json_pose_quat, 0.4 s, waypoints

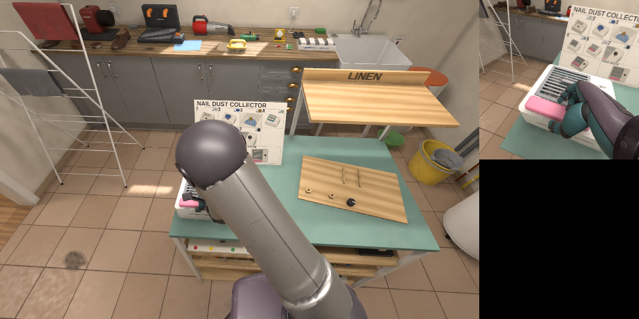R 424 331 104, 2 49 -87, 100 -3 0, 28, tips 15 17 124, 15 76 125, 7 43 70, -10 41 61, -22 40 55. Base. Camera 19 159 847, 64 3 -76, 4 -100 0
{"arm": {"position": [0.424, 0.331, 0.104], "rotation": [0.177, -0.694, -0.673, -0.183], "gripper": 0.028, "thumb": [0.015, 0.017, 0.124], "index": [0.015, 0.076, 0.125], "middle": [0.007, 0.043, 0.070], "ring": [-0.010, 0.041, 0.061], "little": [-0.022, 0.040, 0.055]}, "base": [0.000, 0.000, 0.000]}

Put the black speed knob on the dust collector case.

{"arm": {"position": [0.425, 0.327, 0.122], "rotation": [0.176, -0.700, -0.667, -0.184], "index": [0.015, 0.077, 0.125], "middle": [0.007, 0.043, 0.074], "ring": [-0.010, 0.040, 0.065], "little": [-0.021, 0.039, 0.058]}}
